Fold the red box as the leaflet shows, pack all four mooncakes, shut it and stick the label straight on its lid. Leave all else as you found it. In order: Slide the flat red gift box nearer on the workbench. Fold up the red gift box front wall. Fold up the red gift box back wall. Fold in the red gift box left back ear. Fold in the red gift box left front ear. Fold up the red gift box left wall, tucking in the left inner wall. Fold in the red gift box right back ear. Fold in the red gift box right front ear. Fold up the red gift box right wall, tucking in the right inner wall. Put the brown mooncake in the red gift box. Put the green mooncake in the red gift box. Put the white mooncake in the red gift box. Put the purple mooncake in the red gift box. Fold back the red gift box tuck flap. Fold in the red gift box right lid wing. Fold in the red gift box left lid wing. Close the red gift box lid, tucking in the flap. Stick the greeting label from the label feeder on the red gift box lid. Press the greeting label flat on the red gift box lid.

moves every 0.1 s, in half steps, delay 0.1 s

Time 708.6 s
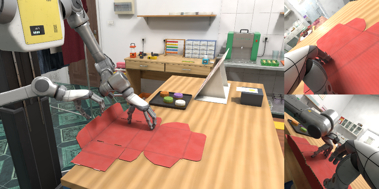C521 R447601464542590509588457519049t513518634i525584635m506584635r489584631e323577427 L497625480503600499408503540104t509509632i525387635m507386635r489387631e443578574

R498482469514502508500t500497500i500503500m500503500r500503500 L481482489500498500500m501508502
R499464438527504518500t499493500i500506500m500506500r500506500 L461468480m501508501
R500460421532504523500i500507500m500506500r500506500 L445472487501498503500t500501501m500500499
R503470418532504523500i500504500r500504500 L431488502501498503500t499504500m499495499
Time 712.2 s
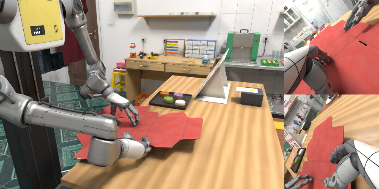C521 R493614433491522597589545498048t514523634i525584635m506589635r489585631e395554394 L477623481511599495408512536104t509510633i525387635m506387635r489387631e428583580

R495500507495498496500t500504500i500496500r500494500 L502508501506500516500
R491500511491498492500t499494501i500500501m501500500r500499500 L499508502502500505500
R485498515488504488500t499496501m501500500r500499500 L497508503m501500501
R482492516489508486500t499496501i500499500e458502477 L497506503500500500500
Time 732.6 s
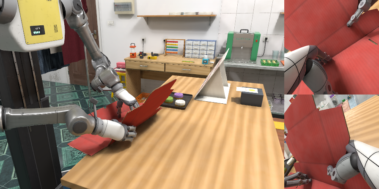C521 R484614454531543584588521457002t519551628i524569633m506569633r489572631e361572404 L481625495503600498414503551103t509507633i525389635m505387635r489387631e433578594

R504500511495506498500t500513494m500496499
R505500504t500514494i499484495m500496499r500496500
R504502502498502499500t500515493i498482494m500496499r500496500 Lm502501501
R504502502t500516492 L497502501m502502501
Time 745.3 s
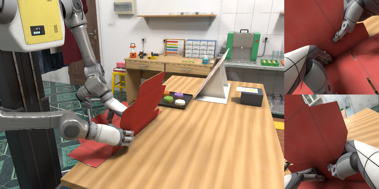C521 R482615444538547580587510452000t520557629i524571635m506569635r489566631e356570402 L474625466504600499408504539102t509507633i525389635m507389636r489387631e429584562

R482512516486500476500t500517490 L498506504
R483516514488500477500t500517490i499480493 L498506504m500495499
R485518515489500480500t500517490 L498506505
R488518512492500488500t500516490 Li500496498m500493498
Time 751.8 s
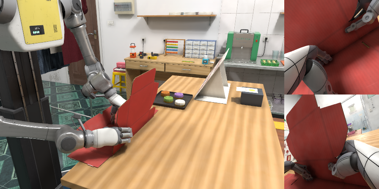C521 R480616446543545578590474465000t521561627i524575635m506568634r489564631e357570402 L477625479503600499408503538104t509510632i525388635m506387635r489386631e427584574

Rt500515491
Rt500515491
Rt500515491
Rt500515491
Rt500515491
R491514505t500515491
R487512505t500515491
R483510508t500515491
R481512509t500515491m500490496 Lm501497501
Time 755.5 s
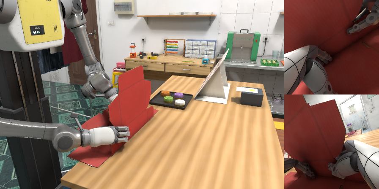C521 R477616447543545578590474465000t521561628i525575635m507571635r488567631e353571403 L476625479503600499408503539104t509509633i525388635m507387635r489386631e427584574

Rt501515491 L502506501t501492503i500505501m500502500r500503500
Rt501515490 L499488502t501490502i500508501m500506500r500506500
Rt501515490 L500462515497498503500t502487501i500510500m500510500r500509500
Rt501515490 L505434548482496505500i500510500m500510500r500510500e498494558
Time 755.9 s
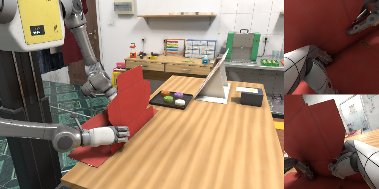C521 R477616447543545578590474465000t521560628i525574635m507571635r488567631e353571403 L476624480502600499408502538092t510501635i525395636m507392636r489391631e427584574

Rt501516490 L516428583470494509500t501494499i500510500m500510500r500511500e491486601
Rt501516490 L534440602465492511500t501494500i500510500m500511500r500511500e484476620
Rt501516490 L548456604464492508500t501491500i500510500m500511500r500511500e484466620
Rt501516490i497480494 L561470599464492508500t502490500i500511500m500511500r500510500e489460615
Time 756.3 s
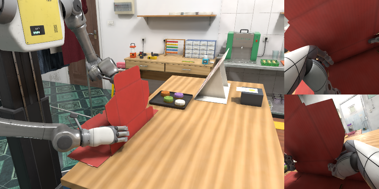C521 R477616448543545578590474466000t520559628i525573635m507570635r488567631e353571403 L481610496497597478406504533069t512492634i525408636m507405636r489405631e425581591

Rt501517490 L569478592464492508500t502491500i500510500m500511500r500510500e492456602
Rt501517490 L575486583464490508500t501492500i500505500m500505500r500505500e497456586
Rt501517490i498480494 L580494572464490508500t500498500i500503500m500505500r500505500
Rt501517490 L587502560464492508500t500497500
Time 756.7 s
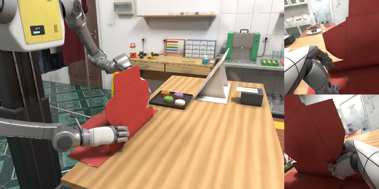C521 R477616448543545578590474466000t520559628i524573635m507570635r488567631e353571403 L496606513493588453404506526048t513481634i525418636m507416636r489415631e424572613

Rt501517490 L592506545464490506500t500493499i500507499m500504499r500503500
Rt501517490 L592512525464490506500t500501500i500501500m500501500r500501500
Rt501517490 L586518503464490506500t500501500i500499500
Rt501517490 L577522479464490508500
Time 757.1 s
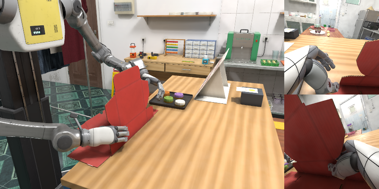C521 R477616448543545578590474466000t520559628i525573635m507570635r488567631e353571403 L515607520492572431402506519042t514478634i525422635m507420635r489418631e430566620

Rt501517490 L561524457464490508500
Rt501517490 L538524438464490506500
Rt501517490 L515526430466492507500
Rt501517490 L495524426466492509500
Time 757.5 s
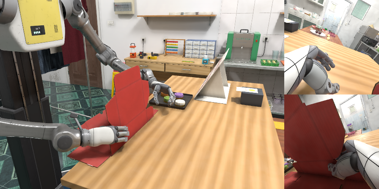C521 R477616448543545578590474465000t520559628i525573635m507570635r488567631e353571403 L527611510493550414401505511044t514480634i525419636m507419636r489418631e439567612

Rt501517490 L487520435468492508500
Rt501517490 L486512461
Rt501517490 L493504486496498500500
Rt501517490
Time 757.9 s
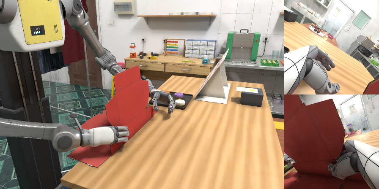C521 R477616448543545578590474466000t520559628i525573635m507570635r488567631e353571403 L526613499495534406400502506044t514480634i525419636m507419636r489418631e439573602

Rt501517490
Rt501517490
Rt501517490
Rt501517490
Rt501517490 L499500497
Rt501517490
Rt501517490
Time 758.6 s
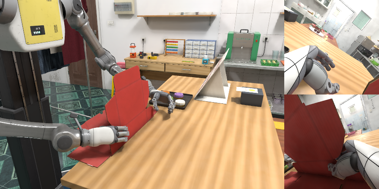C521 R477616448543545578590474466000t520559628i525573635m507570635r488567631e353571403 L526614499495534406400502506044t514480634i525419636m507419636r489418631e438573602

Rt501517490
Rt501517490
R497516501t501517490 L486502511
R500516500t501517490 L467506525
R500516500t501517490 L453506527500508500500
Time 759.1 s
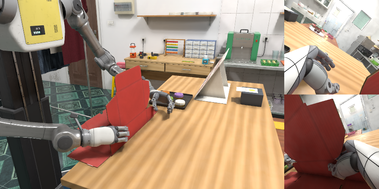C521 R477616447543545578590474466000t520559628i525573635m507570635r488566631e353571403 L524614501495534406400502506044t514480634i525419636m507419636r489418631e437573602

Rt501517490 L445502520500518500500t500499500r500501500
Rt501517490 L447502507500524500500
Rt501516490 L449502493499526502500i500501500m500501500
Rt501516491 L453500477499530502500t500498500i500502500r500502500
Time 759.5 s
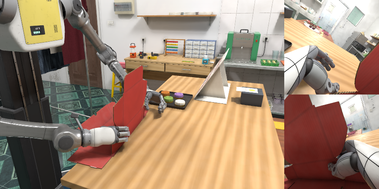C521 R478616448543545578590474466000t521560628i525573635m507569635r488565631e354571402 L512615503484534408402502518043t514478634i525419636m507419636r489419631e440567613

Rt501515491 L457500468500530500500t500494499i500504499m500503499r500503500
Rt501515491 L466500463500528500500t501488498i500507499m500504499r500502500
Rt501515491 L472498459500526500500t501484496i499510498m500506498r500504500
Rt501515491 L482498461502522501500t502479494i499513497m500508498
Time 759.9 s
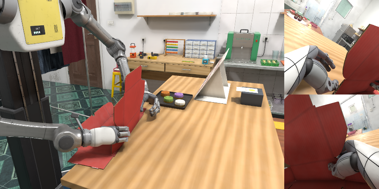C521 R478616448542545578591474466000t521560628i525573635m507569635r488565631e354570402 L503615497465534413407502538028t516468633i525425635m507423635r489422631e456555614

Rt501515491 L487498464502516501500t501484495i499511497m500507498r500507500
Rt501515491 L491500470t500488496i499509498m500507499r500507500
Rt501515491 L493500475t500486494i499510497m500508498r500507500
Rt501515491 L496500479t500487494i499510497m500508499r500505500
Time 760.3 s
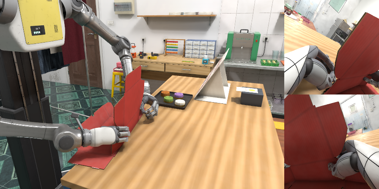C521 R478616448542545579591475466000t521560628i525573635m507569635r488565631e354570402 L501615490457534416411501546000t519450627i523438632m507432632r489430631e466551608

Rt501515491 L499500482t499492497i500508498m500505500r500504500
Rt501515491 L501500487t498499501i500505499m500501501r500504500
Rt501515491 L500500489t499507504i500501501m500498502r500504500
Rt501515491 L502500490t497513505i501497502m500497502r500504500
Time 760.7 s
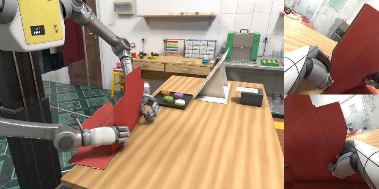C521 R478616448542545579591475466000t521560628i525573635m507569635r488565631e354570402 L501615487457534416411501546000t519449628i524438633m507438632r489435631e466552605

Rt501515491 L501500492t498512504m500498502
Rt501515491 L502500495t500500501i500503500m500501500
Rt501515491 Lt504482493i498512496m500506498
Rt501515491 Lt503471486i497518493m499509496
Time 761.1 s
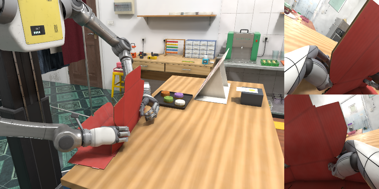C521 R478616448542545579591475466000t521560628i525573635m507569635r488565631e354570402 L502616486457534417411501546003t518457632i524438634m507437634r489438631e467553604

Rt501515491 Lt502477488m499508497
Rt501515491 Lt502489495i499509497m500502500
Rt501515491 Lt497514505i502496502m501495504
Rt501515491 Li502495502m501494504
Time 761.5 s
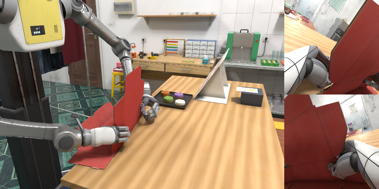C521 R478616448542546579591475466000t521560628i525573635m507569635r488565631e354570402 L502615486457534416411501546000t519449629i524440634m506443632r489438631e466553604

Rt501515491 L508498526t497513503i501494501m500494502r500498500
Rt501515491 L525496561t498510501i500493500m500493500r500494500
Rt501515491 L537492580509496500500t498510500i500492500m500490500r500490500
Rt501515491 L535490579521488498500t499509500i500493500r500491500
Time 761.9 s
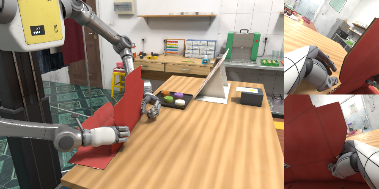C521 R478616448542545579591475466000t521560628i525573635m507569635r488565631e354570402 L506615494458535416411501545016t516465633i525432635m506434635r489435631e468549607

Rt501515491 L522486573529482498500t499505500r500494500
Rt501515491 L513480574532482497500m500498500
Rt501515491 L501476572532484497500t500500501
Rt501515491 L488472567532482497500i500501500
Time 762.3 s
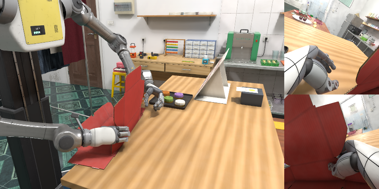C521 R478616448542546579591475466000t521560628i525573635m507569635r488565631e354570401 L511613510468553421406494534029t515472634i525427635m507428635r489427631e458548621

Rt501515491 L471472551532480497500e404538530
Rt501515491 L452474534532480497500e412538516
Rt501515491 L445482502532482497500e427552487
Rt501515491 L447496472531482498500e445564456
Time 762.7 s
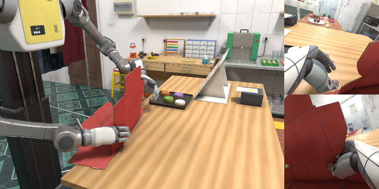C521 R478616448542546579591475466000t521560628i525573635m507569635r488565631e354570402 L504608521480571433402490519028t515471634i525428635m507427635r489427631e438555629

Rt501515491 L461514454522486499500e467560442
Rt501515491 L478530451t500499500i500501500r500501500
Rt501515491 L487536459t501495500i500504500m500504500r500504500
Rt501515491 L491532470i500505500m500505500r500505500
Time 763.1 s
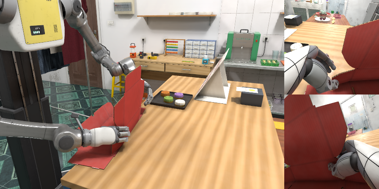C521 R478616448542545579591475466000t521560628i525573635m507569635r488565631e355570402 L498612514485580441401489509027t515471634i525428635m507427635r489427631e429567619

Rt501515491 L493520482t501495500i500505500m500505500r500505500
Rt501515491 L497508492t501495500i500505500m500505500r500505500
Rt501515491 Lt501496500i500505500m500505500r500505500
Rt501515491 Lt501496500i500505500m500505500r500505500
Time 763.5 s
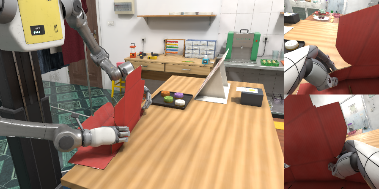C521 R478616448542546579591475466000t521560628i525573635m507569635r488565631e355570402 L497616511485579441401489510014t516464634i525435636m507434635r489434631e428570615

Rt501515491 Lt501496500i500506500m500505500r500505500
Rt501515491 Lt501496500i500506500m500505500r500505500
Rt501515491 Lt501496500i500506500m500505500r500505500
Rt501515491 Lt501496500m500505500r500505500
